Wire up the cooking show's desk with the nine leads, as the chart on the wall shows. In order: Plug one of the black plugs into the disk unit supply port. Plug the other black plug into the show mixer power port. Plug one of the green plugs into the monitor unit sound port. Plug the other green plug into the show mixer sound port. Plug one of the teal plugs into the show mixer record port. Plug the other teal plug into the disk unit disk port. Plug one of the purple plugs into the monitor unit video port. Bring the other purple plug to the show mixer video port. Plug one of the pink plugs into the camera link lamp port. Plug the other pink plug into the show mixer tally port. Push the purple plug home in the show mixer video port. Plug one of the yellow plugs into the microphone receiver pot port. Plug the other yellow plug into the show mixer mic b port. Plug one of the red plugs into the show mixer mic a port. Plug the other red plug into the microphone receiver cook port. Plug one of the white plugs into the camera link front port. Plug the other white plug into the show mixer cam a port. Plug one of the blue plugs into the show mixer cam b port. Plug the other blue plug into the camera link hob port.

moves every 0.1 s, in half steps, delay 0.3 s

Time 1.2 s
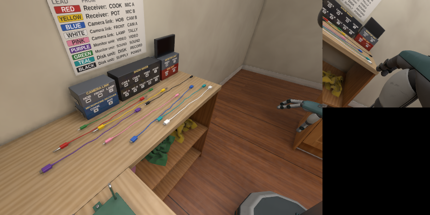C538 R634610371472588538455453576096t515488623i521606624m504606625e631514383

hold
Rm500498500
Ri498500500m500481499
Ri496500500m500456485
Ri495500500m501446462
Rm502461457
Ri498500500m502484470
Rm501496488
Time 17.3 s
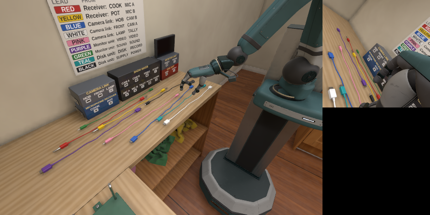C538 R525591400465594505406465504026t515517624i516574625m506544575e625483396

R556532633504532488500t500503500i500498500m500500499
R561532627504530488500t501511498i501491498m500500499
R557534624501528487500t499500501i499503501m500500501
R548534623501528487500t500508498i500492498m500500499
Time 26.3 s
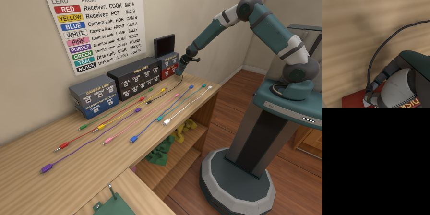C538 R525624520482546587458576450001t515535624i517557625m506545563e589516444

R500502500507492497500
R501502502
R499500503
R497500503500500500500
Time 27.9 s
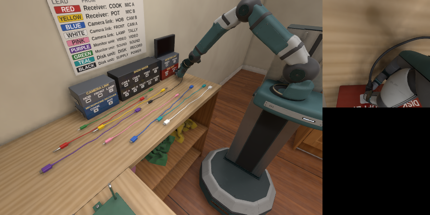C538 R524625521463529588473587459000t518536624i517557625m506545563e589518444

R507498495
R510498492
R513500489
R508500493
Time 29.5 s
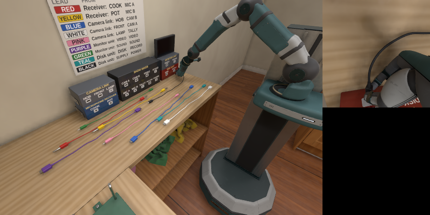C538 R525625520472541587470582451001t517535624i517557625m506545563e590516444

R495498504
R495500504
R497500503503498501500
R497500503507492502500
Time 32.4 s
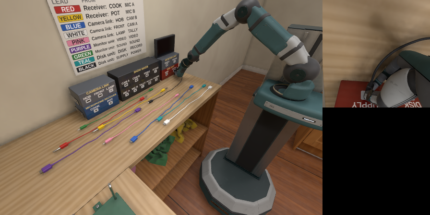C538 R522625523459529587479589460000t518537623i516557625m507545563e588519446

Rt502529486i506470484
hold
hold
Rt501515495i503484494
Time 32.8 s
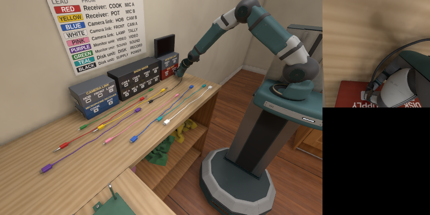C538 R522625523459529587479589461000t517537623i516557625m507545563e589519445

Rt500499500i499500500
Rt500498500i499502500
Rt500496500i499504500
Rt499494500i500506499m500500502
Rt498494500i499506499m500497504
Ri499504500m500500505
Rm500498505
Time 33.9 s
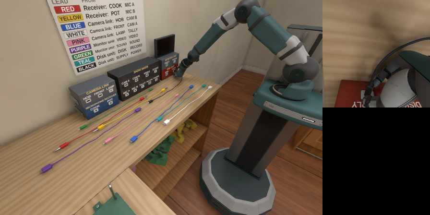C538 R522625523459529587479589461011t516528624i515566625m507543569e588519445

R485460412470534527500
R459474417460548535500
R442488424453554538500
R436494424451556539500
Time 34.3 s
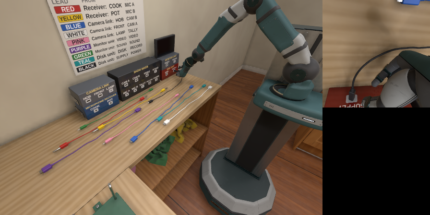C538 R525618508464533587468584455013t515526625i515567626m507543574e592509438

R436494424450556537500
R438492425449556535500
R439494427449558533500
R440494429449558533500
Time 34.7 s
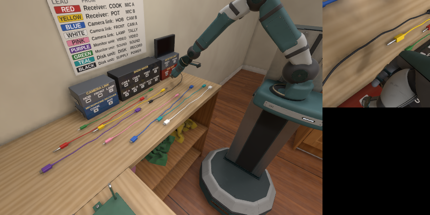C538 R515617492487556582430553453013t515527625i515567626m507544574e590506430

R442494430448558531500
R445496431449558529500
R445496431449558529500
R448498432446558528500
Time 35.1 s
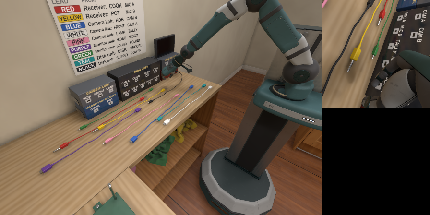C538 R503616477501581558405518476013t515527625i515567626m507544574e586506425

R448498434446558528500
R448498434446558526500
R450502434446558526500
R452510433445558524500
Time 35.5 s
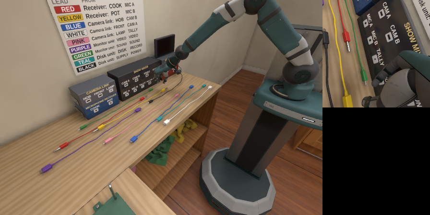C538 R492616462500598522401496517013t515527625i515567626m507544574e583508421

R457522440450550522500
R467536455461538515500
R480536471476524510500
R491520488
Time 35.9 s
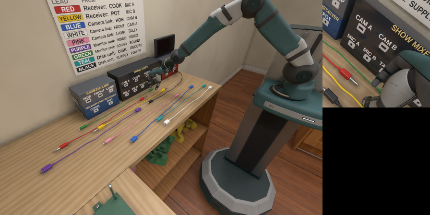C538 R481617446483597485419495558013t515527625i515567626m507544574e579510418

hold
R502498499500500500500
hold
R502502493
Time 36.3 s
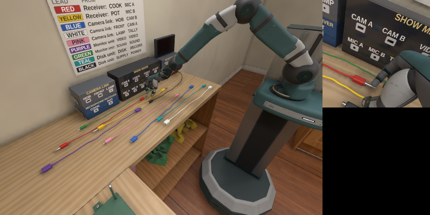C538 R477623441475593474428500570013t515527625i515567626m507544574e574515417

R505508481499500503500
R508516471497500503500
R510526466497500503500
R508534471
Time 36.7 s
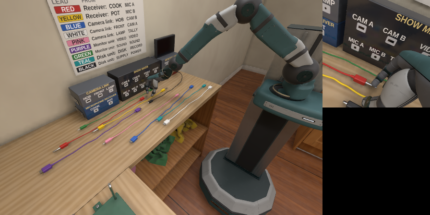C538 R477623440475593474428500570013t515527625i515567626m507544574e574515416

R503532486
R500522496500500500500
R499510498
Rt500506500i501493500
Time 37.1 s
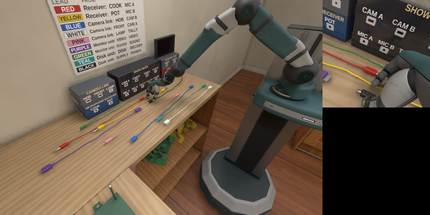C538 R479629434473592472428500569013t515527625i515567626m507544574e573516415

hold
Rt500506500i501492500
Rt500506500i501493500
Rt500505500i501493500
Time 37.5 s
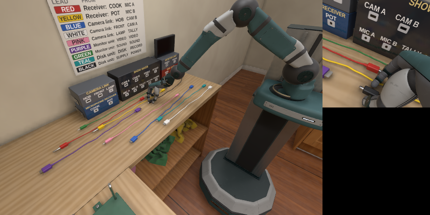C538 R479631434473592472428500569009t515529625i516563626m507544574e572517415

Rt500502499i500496499
Rt500503499i500495498m500500499
Ri500496498m500500498
R503502501497504503500i500498498m500500497
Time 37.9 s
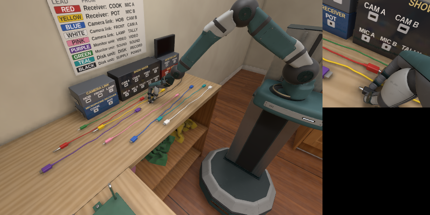C538 R479631434473592472428500569002t515534625i516557627m507544574e572517415

R507502506493512509500
R511502511489518515500
R512502515482524520500
R515504516480528525500
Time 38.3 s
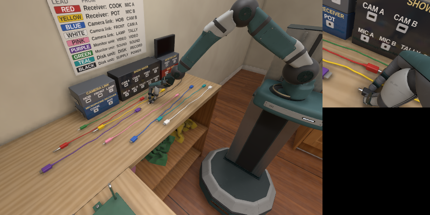C538 R479631434470591471430500571002t515532625i516555626m507544572e572517415

R515504516481528527500
R512506515481524529500
R510506509481522533500
R508506503482518531500
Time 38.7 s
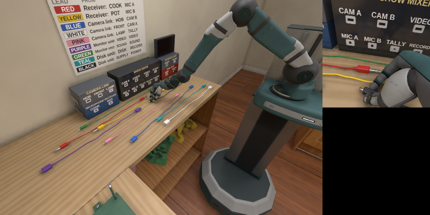C538 R481631437451581467444499583002t515533625i516556626m507544571e572517416

R505504502488512524500
R503502501493508516500
R502502499497504508500
hold
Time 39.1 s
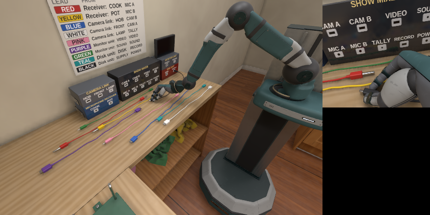C538 R482631438430563467457500590002t515533625i516556626m507544571e570521418

R500500500500500500500
hold
Rt501509497i501494498m500500499
Rt501513496i501490497m500500497
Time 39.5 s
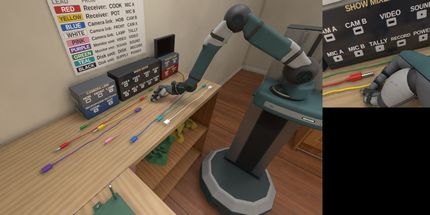C538 R482631438426559467459500591002t515533625i516556626m507544571e569523419

R501486502498502501500t501514495i502488496
R502460506496504500500i502487496m500500497
R507452517487510499500m500500497
R514468531476518499500m500500497
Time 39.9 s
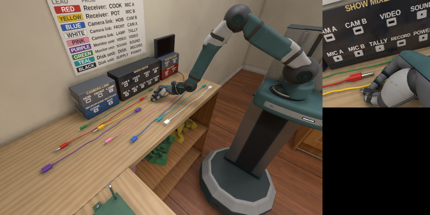C538 R482631438426559467459500591001t515535624i516557626m507544569e569523419

R517486543467526498500
R518498547465528499500m500500497
R520500546465530499500
R521502548465530499500
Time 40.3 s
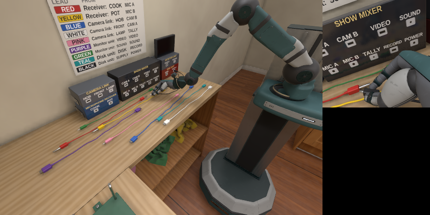C538 R484623443423555467468513594000t515535624i516557626m507544566e574516419

R519504548468530500500
R520504546468532500500
R520502546468532500500
R520502546468532500500
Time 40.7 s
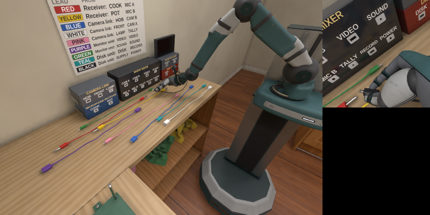C538 R488623453416547471490538592000t515535624i516557626m507544563e577514422

R520502546470532499500
R520502546470534499500
R520502546470534501500
R520502546470536501500
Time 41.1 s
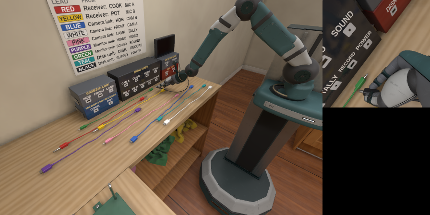C538 R492624463410541482510559580000t515535624i516557626m507544563e579514425

R518500547472536500500
R515500548472536500500
R504500548478530500500
R485502544487518499500
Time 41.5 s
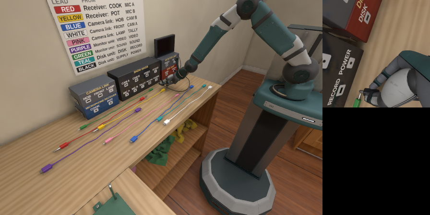C538 R496624473407537497528575560000t515535624i516557626m507544563e581513428

R479500534
R487500516498502501500
hold
R502500499500500500500
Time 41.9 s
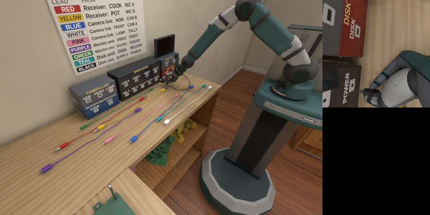C538 R495624483408538508538582543000t515535624i516557626m507544563e581515431

hold
R499500503499500496500
R498502505493502492500
R497504508489504489500
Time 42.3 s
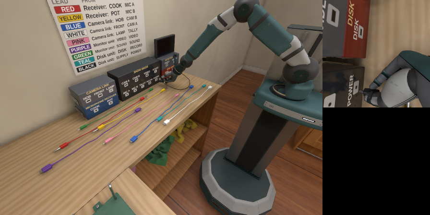C538 R494624484408538509538582542000t515535624i516557626m507544563e580516432

R495504509489504489500
R496502506492504490500
R497500503
R497498503t502512496m500501499
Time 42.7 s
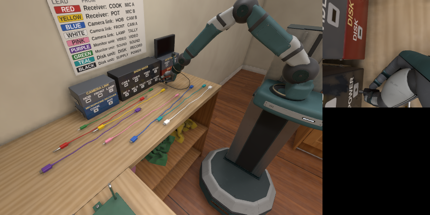C538 R493625485410544509544582537000t515535624i516557626m507544563e580517433

R497498503
R497500503
R495500504500502500500
R494502502500506504500
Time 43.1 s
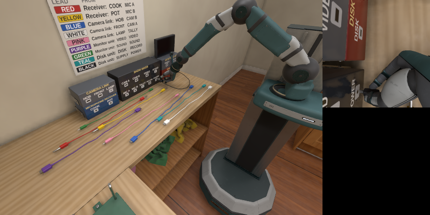C538 R492625486412547508547582534001t515535624i516557626m507545563e579518433

R496502501497510510500
R498502501497514514500
R498504501496516517500
R497504499496516517500
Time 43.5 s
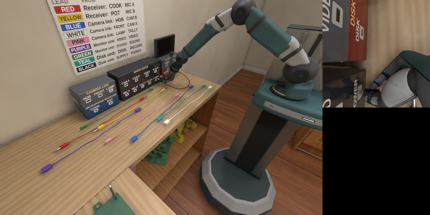C538 R492626487411545510546583532001t515535624i516556626m507545562e579519433

R497502499495516515500
R498502501496512512500
hold
hold
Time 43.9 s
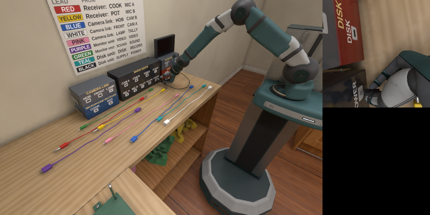C538 R491626486409535520539588525001t514535624i516557626m507545562e579519433

hold
R495496504t505518494i504480492m500500501
R491492506t505525490i505473487
R492492507t505525489i502472485
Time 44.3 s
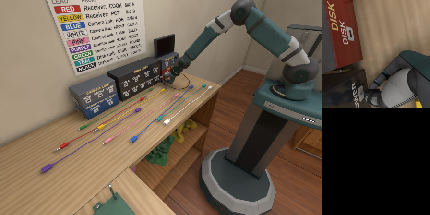C538 R491626486408532523537590523001t514535624i516557626m507545562e578519433

R492490507t507524490i500471485
R490492508
R488494509t510525489i504472486
R487498510501500502500
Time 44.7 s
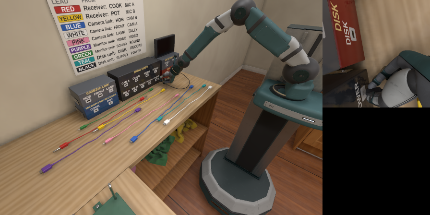C538 R491625487408532523537590522000t511537623i518556626m507545563e578519433

R485500510
R480500510
R478500511
R478496509t507525490m500500499
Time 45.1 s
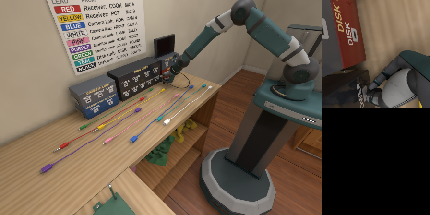C538 R490625488408532523538590522000t512537623i517556626m507545563e578519433

hold
R482494509
R490492506
R496498501
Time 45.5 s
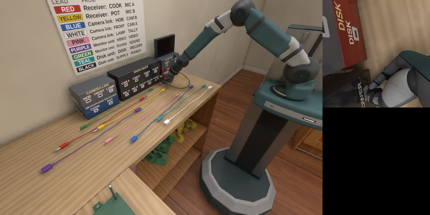C538 R489625488408532523537590522000t511537623i517557626m507545563e578520433

R504504499
R504504499
hold
hold
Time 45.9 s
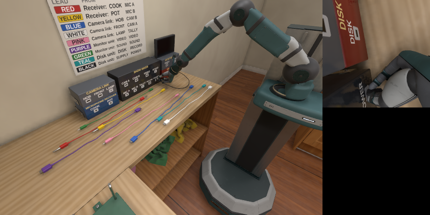C538 R489625488408532523537590522000t511537624i517556626m507545562e578520433

R495498498
R488494498
R488490503t507527489
R487490505
R487492510
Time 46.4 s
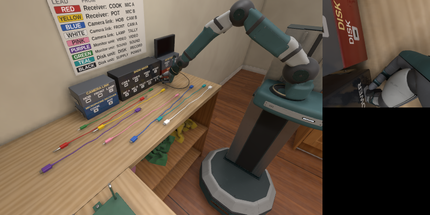C538 R489625488408532523537590522000t511536624i517556626m507545562e578520433

R488494513
R487498511
R487502510
R483502507
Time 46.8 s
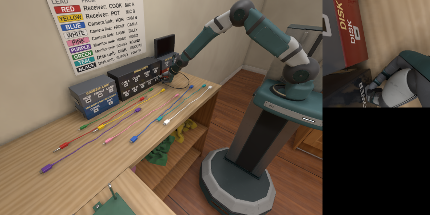C538 R489625489408533523538590522000t510537623i517557626m507545562e578520433

R483502505
R483498505
R482496503
R483494505
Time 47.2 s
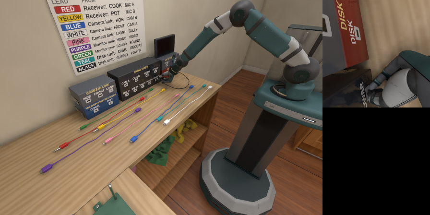C538 R489625489408532523537590522000t509537623i517556626m507545562e578521434

R486492508
R497498503
R506504498
R505504496
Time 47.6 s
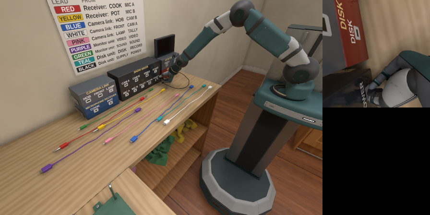C538 R489625489408533523538590522000t509538623i517557626m507545562e578520433

hold
hold
Rt504513495i502485494
Rt499500500i499500500
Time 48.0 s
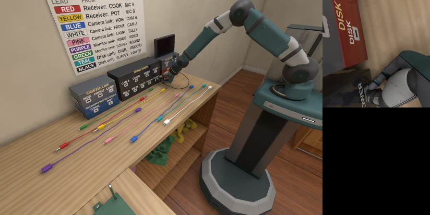C538 R489625488408532524537590523000t510537624i517556626m507545562e578520433

Rt500498500i500502500
Rt500497500i499504500
Rt502493499i499509499m500500502
Rt504493500m500499506
Rt504496501i499505500
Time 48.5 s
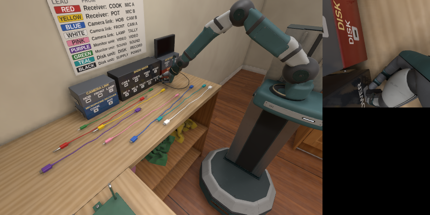C538 R490625488408532524537590523002t510534624i517557626m507545562e578520433

Ri499501500m499500506
R515494494t501500500i499501500m499500502
R541482484500502500500t501500500m500500502
R556468478506494498500m500500502
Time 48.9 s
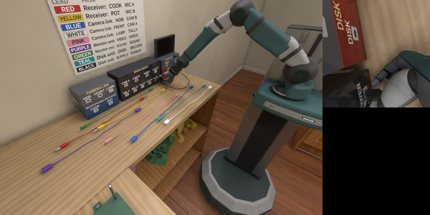C538 R490626488408532523537590523012t513527624i516566625m507544567e578520433

R553456475516478492500
R532460477526462483500m500500502
R502476484534448478500m500500502
R483490490537440475500m500500502
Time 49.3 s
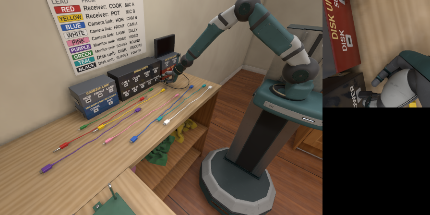C538 R497622485408532523537590525013t515527625i515567625m506544571e582514431

R477496490539438474500
R478496487540438476500m500500501
R478496487540438476500
R476496488540438476500
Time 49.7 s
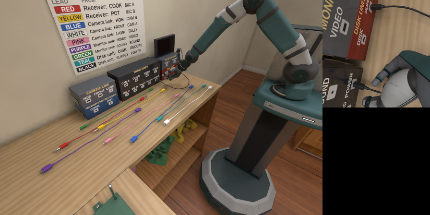C538 R499616481410543499535574557013t515527625i515567625m506544573e586508429

R476496488540438476500
R475494486540438476500
R474494484540438476500
R474496484541438478500
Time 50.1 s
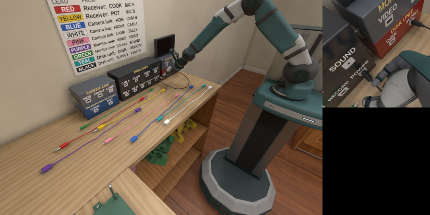C538 R495617477426563476512548587013t515527625i515567625m506544574e585510429

R474498484539438478500
R476498482539438478500
R475504480541438478500
R478518483536444482500
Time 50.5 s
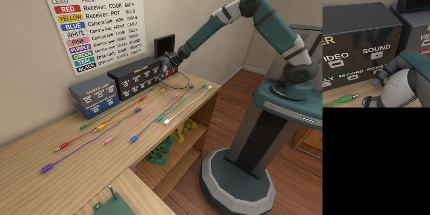C538 R491616474453582469475521595013t515527625i515567625m506544574e583511429

R483536485526456485500
R489534489518472491500
R495518493
hold
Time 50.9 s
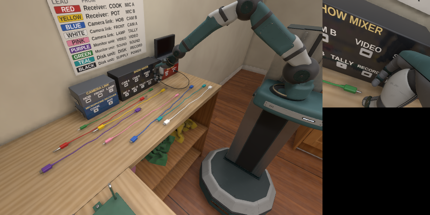C538 R487618471479596479437503578013t515527625i515567625m506544574e580514428

hold
R500500500500500500500
R493502498
R480506493500496500500
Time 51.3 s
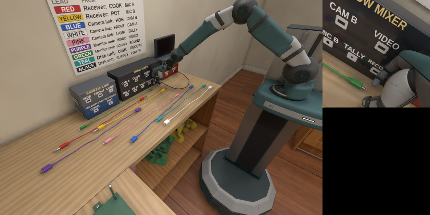C538 R486623470485598485428500569013t515527625i515567625m506544574e577517428

R468514485500494500500
R460524481500494500500
R468532485500496500500
R484532493500498500500
